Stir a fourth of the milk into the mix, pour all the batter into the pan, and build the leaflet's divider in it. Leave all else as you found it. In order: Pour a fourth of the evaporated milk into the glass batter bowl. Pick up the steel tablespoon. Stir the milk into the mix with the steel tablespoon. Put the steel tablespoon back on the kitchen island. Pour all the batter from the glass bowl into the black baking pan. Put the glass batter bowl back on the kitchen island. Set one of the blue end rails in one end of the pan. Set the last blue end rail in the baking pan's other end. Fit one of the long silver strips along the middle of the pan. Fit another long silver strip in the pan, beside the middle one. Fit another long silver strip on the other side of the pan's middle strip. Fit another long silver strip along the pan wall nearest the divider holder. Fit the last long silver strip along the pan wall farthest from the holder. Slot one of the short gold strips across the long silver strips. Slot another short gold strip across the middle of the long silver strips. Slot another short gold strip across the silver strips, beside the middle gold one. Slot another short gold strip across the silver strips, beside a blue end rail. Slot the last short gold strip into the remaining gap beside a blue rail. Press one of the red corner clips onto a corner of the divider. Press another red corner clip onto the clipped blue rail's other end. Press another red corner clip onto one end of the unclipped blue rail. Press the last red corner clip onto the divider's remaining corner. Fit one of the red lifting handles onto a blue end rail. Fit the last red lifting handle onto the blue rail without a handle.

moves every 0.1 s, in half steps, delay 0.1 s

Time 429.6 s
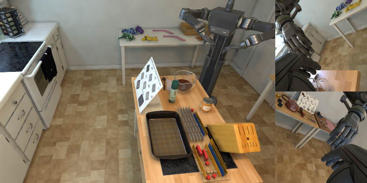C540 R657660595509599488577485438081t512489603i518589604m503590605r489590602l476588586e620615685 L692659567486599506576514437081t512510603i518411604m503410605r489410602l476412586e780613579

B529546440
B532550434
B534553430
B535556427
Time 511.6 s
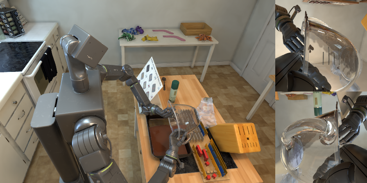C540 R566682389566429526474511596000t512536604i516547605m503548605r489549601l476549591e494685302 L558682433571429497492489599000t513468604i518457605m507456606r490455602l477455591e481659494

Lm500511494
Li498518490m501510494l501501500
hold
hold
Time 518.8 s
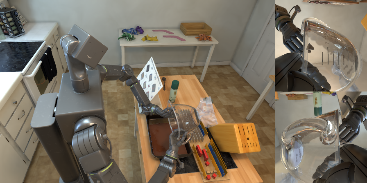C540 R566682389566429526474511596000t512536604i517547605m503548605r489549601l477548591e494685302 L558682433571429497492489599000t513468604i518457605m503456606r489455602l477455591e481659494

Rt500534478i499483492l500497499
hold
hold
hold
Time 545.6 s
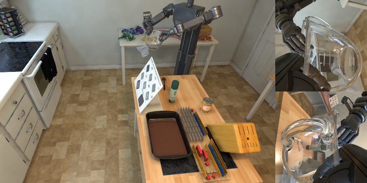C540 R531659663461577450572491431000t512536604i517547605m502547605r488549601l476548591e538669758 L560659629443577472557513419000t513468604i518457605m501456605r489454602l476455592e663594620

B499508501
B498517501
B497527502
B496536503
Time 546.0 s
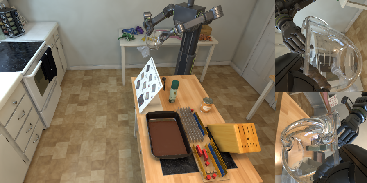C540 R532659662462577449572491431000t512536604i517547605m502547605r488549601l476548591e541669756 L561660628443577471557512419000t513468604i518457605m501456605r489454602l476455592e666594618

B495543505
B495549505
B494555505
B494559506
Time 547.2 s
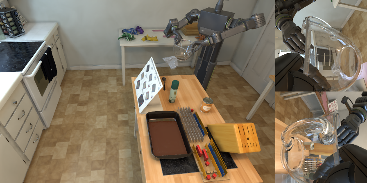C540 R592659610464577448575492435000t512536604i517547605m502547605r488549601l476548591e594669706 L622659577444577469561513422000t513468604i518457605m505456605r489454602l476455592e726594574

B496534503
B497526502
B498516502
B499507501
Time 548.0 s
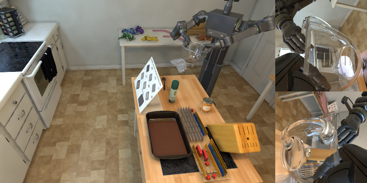C540 R606659599464577447576491435000t512536604i517547605m502547605r488549601l476548591e607669695 L636659567444577468562513423000t513468604i518457605m506456605r489454602l476456592e741594564

hold
hold
hold
Lt503465478r500504498l501505499
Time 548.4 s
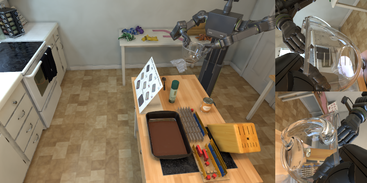C540 R606658599464577448576491436000t512536604i517547605m502547605r488549601l476548591e607669694 L637659567444577468562513423000t513468604i518457605m506456605r489454602l476456592e741594564

hold
hold
hold
hold
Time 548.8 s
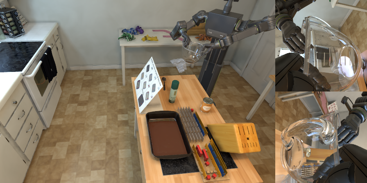C540 R606659599464577447576491435000t512536604i517547605m502547605r488549601l476548591e607669694 L636659567444577468562513422000t513468604i518457605m506456605r489455602l477456592e741594564

hold
E495500
E474503
Lr501503499l501506498 E446507
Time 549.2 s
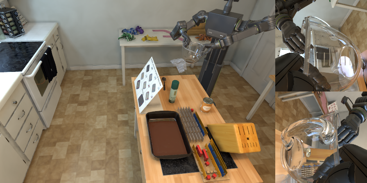C540 R606659599464577448576491435000t512536604i517547605m502547605r488549601l476548591e607669694 L637659567444577468562513422000t513468604i518457605m506456605r489455602l477456592e741594564

E426511
E427511
E450508
hold
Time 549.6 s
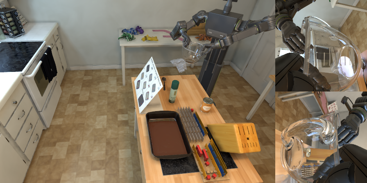C540 R606659599464577448576491435000t512536604i517547605m502547605r488549601l476548591e607669694 L637659567444577468562512422000t513468604i518457605m506456605r489455602l477456592e741594564

Ri499482491m502485492l501496499
hold
Li498519489r501504498l502506498
Ri497484492m501486492
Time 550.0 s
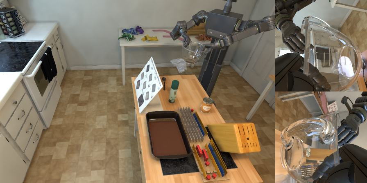C540 R606658599464577448576491435000t512536604i519547605m503547605r489549601l477548591e607669694 L637659567444577468562512422000t513468604i518457605m506456605r489455602l477456592e741594564

hold
Rt499535477i496485493m500487493
Ri493486494m496491496l500497499
hold
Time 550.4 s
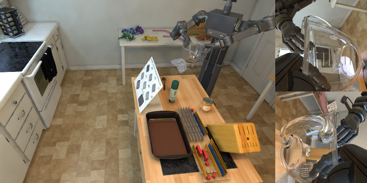C540 R606658599464577447576491435000t514535604i524546605m508547605r489548601l478547591e607670694 L637660567444577468562512422000t513468604i518458605m506456605r490455602l477456593e741594564

Ri495483492m498488494 Lt503464478i498518490l503507497
Rm500486492
hold
hold
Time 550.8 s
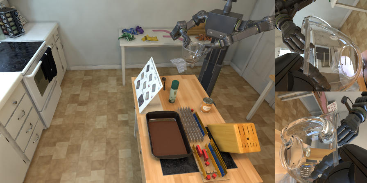C540 R606658599464577447576491435000t513536604i521547605m504548605r488549601l477548591e607669694 L637660567444577468562512422000t514468604i518458605m506456605r490455602l478456593e741594564

hold
hold
hold
Rt500534478i495482491l502497499
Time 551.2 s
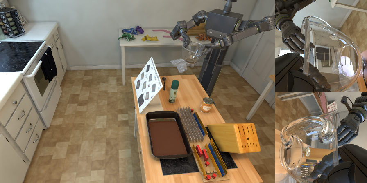C540 R606658599464577447576491435000t513536604i522547605m505548605r488549601l477548591e607670694 L637660567444577468562512422000t514468604i518458605m506456605r490455602l478456593e741594564

hold
hold
hold
Rt502534478i500481491r502494497l502498499
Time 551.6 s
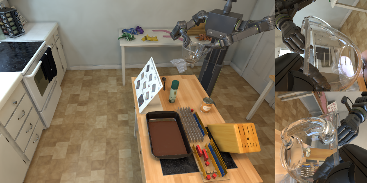C540 R606658599464577447576491435000t512536604i516547605m505548605r488549601l477549591e607670694 L637659567444577468562512422000t514468604i518458605m506456605r490455602l478456592e741594564

hold
hold
hold
Lm499513493l502506497
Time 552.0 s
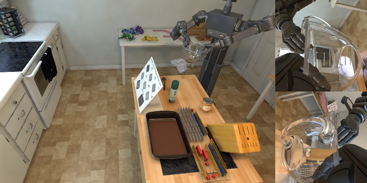C540 R606658599464577447576491435000t512536604i518547605m505548605r489549601l477549591e607669694 L637660567444577468562512422000t514468604i518458605m506456605r490455602l478456592e741594564

hold
hold
Lm501509495l501505498
Lm502508496
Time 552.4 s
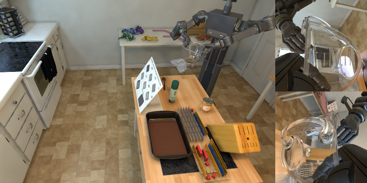C540 R606658599464577447576491435000t512536604i518547605m505548605r490549601l477549591e607669694 L637660567444577468562512422000t513468604i517458605m502456605r490455602l477456592e741594564

Rt502534478r500495498l501499499
hold
Lm501510495
hold
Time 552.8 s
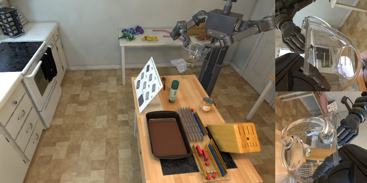C540 R606658599464577447576491435000t512536604i518547605m505548605r489549601l477549591e607669694 L637660567445577468562512422000t513468604i517458605m503456606r490455602l477456592e741594564

hold
Lm502508496
hold
R500500500 L502500493
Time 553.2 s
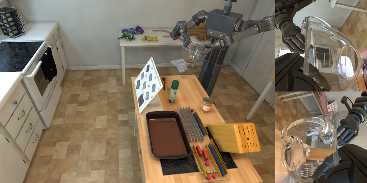C540 R606658599464577447576491435000t512536604i518547605m505548605r489549601l477549590e607670694 L637660567444577468562512422000t513468604i517458605m501456606r490455602l477456592e741594564

R495522474499504498500e493488498 L493520465502502499500
R490546447500506497500e489480489 L484544434502504499500m502509495l501505498
R485564428502510496500e496486472 L478562413502508499500
R483570419502510496500 L476568404502508499500
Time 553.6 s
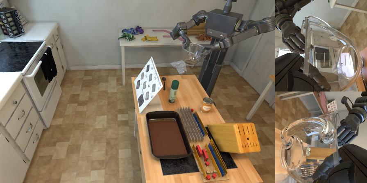C540 R605662595464577448575490434000t512536604i518547605m505548605r489549601l478549590e606668694 L635663562445577469560512421000t513468604i517458605m502456606r490455602l477456592e739598562

R485568418500512497500t503534478l500499500 L476568404502508499500m501510494
R486568423498510497500 L479568408502506499500
R490572432499510498500 L482572418502506499500
R491578443499510498500 L486576430502506499500
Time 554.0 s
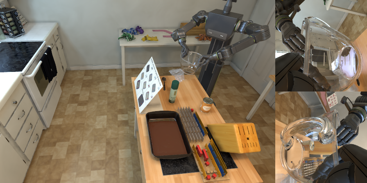C540 R602675580463579451571489430000t512536604i518547605m505548605r489549601l477549591e609669685 L630676546444579474556512418000t513468604i517458605m504456605r490455602l477456592e731612560

R495582461 L491580449
R497582477499506498500 L498582468
R502582493 L503582488
R505580504 L509580498
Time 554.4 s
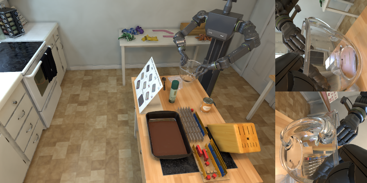C540 R600689571462580453568489427000t512536604i518547605m505548605r489549601l477549591e614672679 L627690535444580477552512416000t513468604i517457605m504456605r490455602l477456592e721627561

R507582509 L512580506
R506580511 L511578507
R506570511 L511570507500498500500
R505556509 L509556505
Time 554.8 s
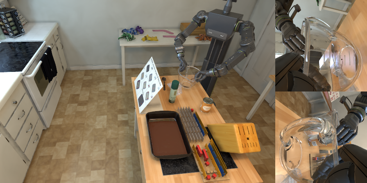C540 R601704571462580453567488427000t512536604i518547605m505548605r489549601l477550591e618677679 L628704535444579476553512416000t513468604i517457605m504456605r490455602l477456592e718638563

R505542509 L509540505
R505532509 L509530505
R506526511t504534478m500485492l500499500 L511524507
R505522509 L508520507
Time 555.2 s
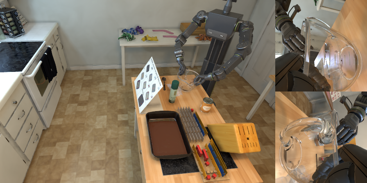C540 R601713571462580453567488427000t512536604i518547605m505548605r489549601l477550591e621679680 L629714536444580477552512416000t513468604i517457605m504456605r490455602l477457592e716644565

L508514507
R501506507
Rm504484491r502495498l500498500
hold
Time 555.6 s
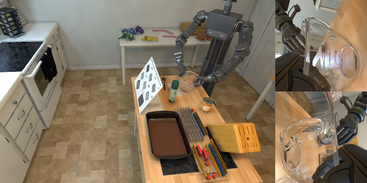C540 R602716571462580453567489427000t512536604i518546605m500548605r489549601l477550591e622680680 L629717536444580476553512416000t513468604i517457605m504456605r490455602l477457592e715647566

R502496506
hold
hold
Ri498481490m500485491l499497499 Lt503464477r500503499l502505498
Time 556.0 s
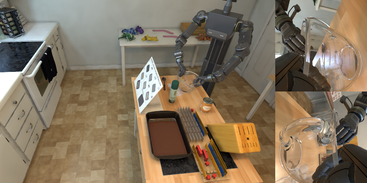C540 R602716572462579453567488427000t512536604i518546605m504548605r490549601l477549591e622680680 L629717536444580476553512416000t513468604i517457605m504456605r490455602l477457592e715647566

hold
hold
hold
hold
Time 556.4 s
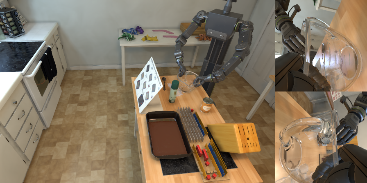C540 R602716572462579453567489427000t512536604i519546605m502547605r490549601l476549591e622680680 L629717536444580476553512416000t513468604i517457605m504456605r489455602l477456592e715647566

hold
hold
hold
hold
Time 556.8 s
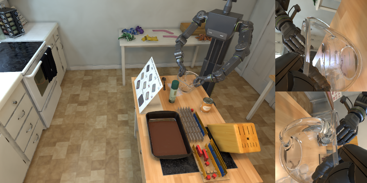C540 R602716572462579453567489427000t512536604i519546605m502547605r490549601l476549591e622680680 L629717536444580476553512416000t513468604i517457605m504456605r489455602l477456592e715647566

Rt505535477r500496499l501497499
hold
hold
hold
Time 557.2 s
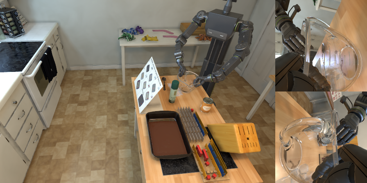C540 R602716572462579453567489427000t513536604i519546605m502547605r490549601l477549591e622680680 L629717536444580476553512416000t513468604i517457605m504456605r489455602l477456592e715647566

hold
R501502504t503529483i498485492m502488493l500498500 L506500501t502470483i499515492m500508496l501504498
Rt501512496i499494498m501495498r500499500l500499500 Lt500487496i500506498m500503499r500501500l500501499
Rt500499500i500501500m499500500r500501500l500501500 Lt500501500i500499500m500499500r500499500l500499500
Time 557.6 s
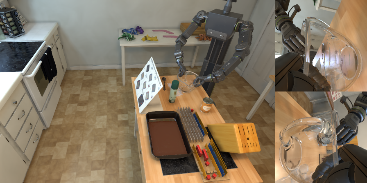C540 R602716572462579453567489427000t513536604i518546605m503547605r490549601l477549591e622680680 L629717536444579476552512416000t513468604i517457605m504456605r489455602l477456592e715647566

Rt500499500i501501500m499501500r500501500l500501500 Lt500501500r500499500l500499500
Rt500499500i501501500m499502500r500502500l500502500 Lt500502499i500499499m500499499r500498500l500499500
Rt500498499i500502499m500502499r500503500l500502500 Lt500502499i500499499m500498499r500498500l500498500
Rt500494500i500505500m500505500r500505500l499505500 Lt500505500i500495500m501495500r500495500l500496500
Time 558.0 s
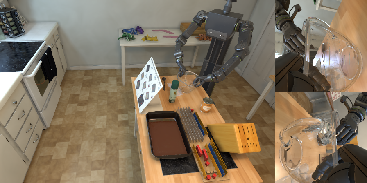C540 R602716572462579453567488427003t513533605i519549606m502550605r489551601l477550591e622680680 L629717536444579476553512416003t513470604i517455605m503453606r489453602l477454592e715648567

Rt500488500i500511500m500510500r500510500l500509500 Lt500509501i500488500m501489500r500492500l500488499
Rt500484500i499515500m501514500r500511501l500513501 Lt500514500i500481499m500484499r501488499l500480498
Rt500487500i499510500m501510500r500512501l500511500 Lt500511501i500485500m500487500r500487500l500484499
Rm501505500r500507501 Lt500507500i500492500m499493500
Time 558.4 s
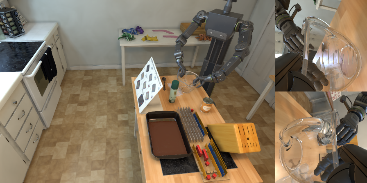C540 R602717572462579453567488427023t513523605i519558605m502559605r489560602l477559592e622680680 L629717536444580476553512416022t513478604i518444605m504443605r489445602l477443592e715648567

Rr500502500 Li500499501l500498501
Rr500498500l500501500 Lr500499500
Rt500499500 Ll500501500
hold
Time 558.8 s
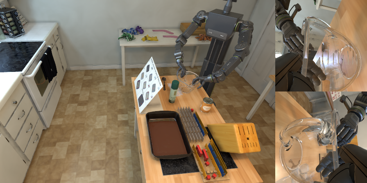C540 R602717572462579453567488427035t513516604i518563605m503564605r489565602l477566591e622680680 L629717536444580476553512416036t513485604i518436605m503436605r489436602l477433592e715648567

hold
hold
hold
R504496502 L504496505
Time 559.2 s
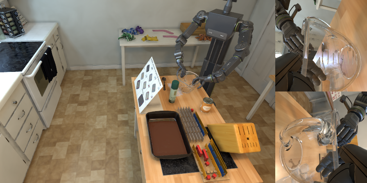C540 R602717572462579453567488426036t513515604i518563605m503564605r489564602l477566591e622680680 L629717536444580476553512416036t513485604i518436606m503436605r489436602l477434591e715648567

hold
hold
hold
hold
